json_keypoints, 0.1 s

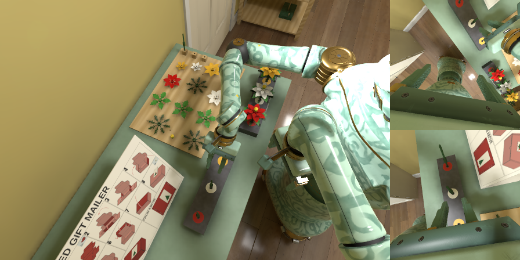R 559 -70 878, 32 39 -86, 78 -62 1, 32. L 411 29 1071, 0 0 -100, 0 -100 0, 110. Base. Camera 658 184 1696, -7 -45 -89, -97 24 -4
{"right": {"points": [520.5, -116.6, 982.0, 538.5, -53.9, 877.9, 579.4, -86.6, 878.4]}, "left": {"points": [411.6, 28.8, 1191.2, 411.5, -36.4, 1071.3, 411.3, 93.6, 1071.1]}, "base": [0.0, 0.0, 0.000]}

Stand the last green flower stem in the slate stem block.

{"right": {"points": [516.4, -162.1, 998.5, 539.4, -101.0, 894.5, 577.0, -137.4, 894.6]}, "left": {"points": [411.3, 28.2, 1191.2, 411.3, -36.8, 1071.2, 411.1, 93.2, 1071.2]}, "base": [0.0, 0.1, 0.000]}
